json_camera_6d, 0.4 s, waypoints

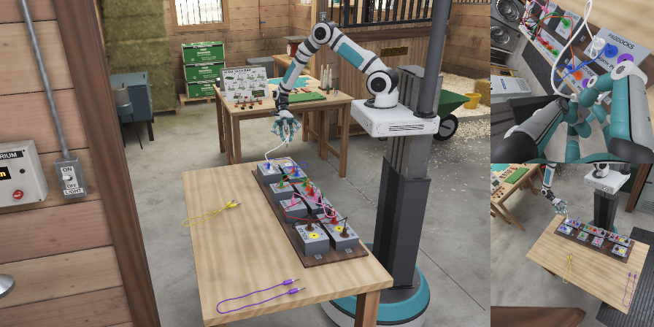R 220 -134 1905, 11 94 -33, 18 31 93, 30, tips 0 28 100, 26 -8 109, 15 13 148, -10 17 149, -26 -8 108. Base. Camera 891, -5 -91 -42
{"arm": {"position": [0.220, -0.134, 1.905], "rotation": [-0.977, 0.162, 0.139, 0.184, 0.307, 0.934], "gripper": 0.030, "thumb": [0.000, 0.028, 0.100], "index": [0.026, -0.008, 0.109], "middle": [0.015, 0.013, 0.148], "ring": [-0.010, 0.017, 0.149], "little": [-0.026, -0.008, 0.108]}, "base": [0.000, 0.000, 0.000]}

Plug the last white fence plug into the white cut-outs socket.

{"arm": {"position": [0.223, -0.085, 1.928], "rotation": [-0.948, 0.206, 0.243, 0.314, 0.475, 0.822], "gripper": 0.014, "thumb": [0.000, 0.028, 0.100], "index": [0.026, -0.008, 0.109], "middle": [0.009, 0.012, 0.146], "ring": [-0.002, 0.016, 0.146], "little": [-0.026, -0.008, 0.109]}, "base": [0.000, 0.000, 0.000]}
